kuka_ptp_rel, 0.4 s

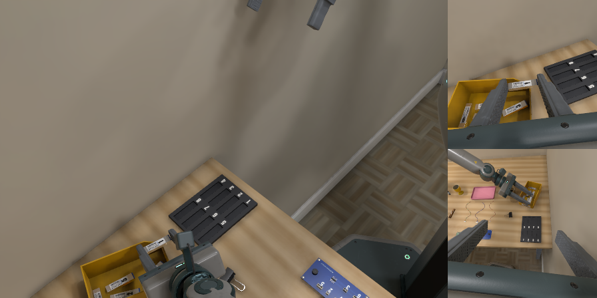R joints 163 30 -139 132 -29 18 3, 457 -19 424, 29 62 -73, 77 -60 -20, 128. L joints 102 63 -136 110 -23 1 -76, 636 270 81, 54 -62 -57, -76 -65 0, 56. Torso joints 788. Camera 438 651 835, 12 -64 -76, -98 -18 0

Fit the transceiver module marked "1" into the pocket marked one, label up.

R: PTP_REL {A1 0.12, A2 0.01, A3 0.19, A4 -0.14, A5 0.13, A6 0.28, A7 0.06}
L: PTP_REL {A1 -4.89, A2 -3.04, A3 1.12, A4 15.98, A5 10.66, A6 -24.59, A7 -8.30}
L: GRIP(46.0)
SET_torso({t1 -1.7})
